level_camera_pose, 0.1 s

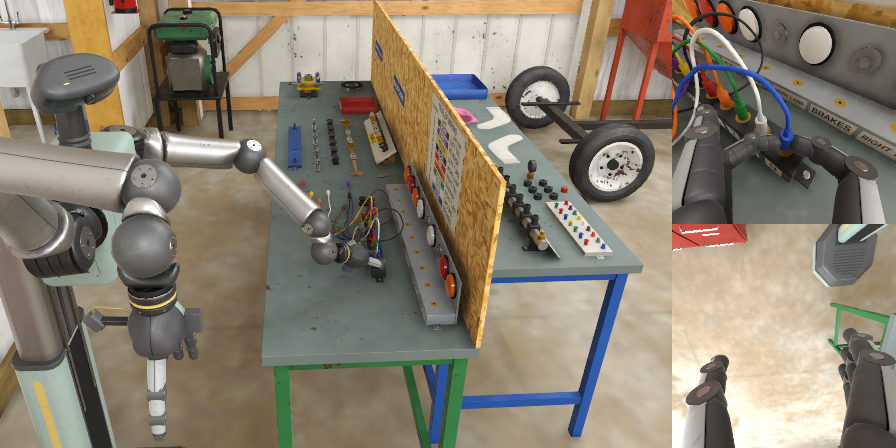R -233 622 631, 0 100 0, -6 0 100, 126, tips 0 -75 145, 23 74 147, 0 74 147, -23 74 147. L 135 1000 1557, 71 44 55, 62 0 -79, 7, tips 0 15 129, 23 -83 144, 0 -10 131, -23 -79 144. Base. Camera 1057, 0 49 87, 100 0 0
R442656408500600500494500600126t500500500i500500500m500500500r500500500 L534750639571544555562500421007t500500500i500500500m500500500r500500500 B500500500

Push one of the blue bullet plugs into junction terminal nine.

L534751639571544555562500421000t500490493i500496497m500519487
